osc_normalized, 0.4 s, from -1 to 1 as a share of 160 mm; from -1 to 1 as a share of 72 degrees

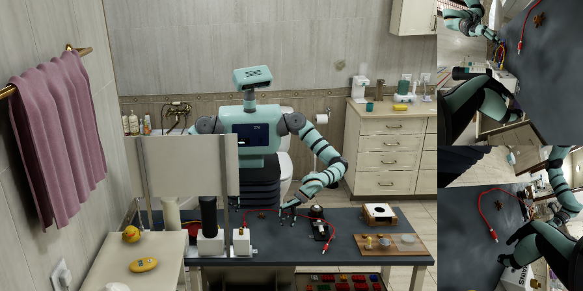R 417 -95 91, 42 -2 -91, -6 100 -5, 13, tips 13 21 104, 13 58 105, 6 36 62. L 546 141 102, 53 -9 -84, 17 98 0, 14, tips 13 -20 105, 13 -58 105, 6 -37 63. Base. Camera 1912 -22 1089, -91 -7 -41, -5 100 -5

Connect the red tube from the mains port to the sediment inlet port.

[-0.091, 0.311, -0.105, 0.028, -0.001, 0.004, 0.67, 0.000, 0.000, 0.000, 0.000, 0.000, 0.000, 0.000, 0.000, 0.000, 0.117, 0.659, -0.079, -0.017, -0.057, -0.029, 0.64, 0.000, 0.000, 0.000, 0.000, 0.000, 0.000, 0.000, 0.000, 0.000, 0.000, 0.000, 0.000]
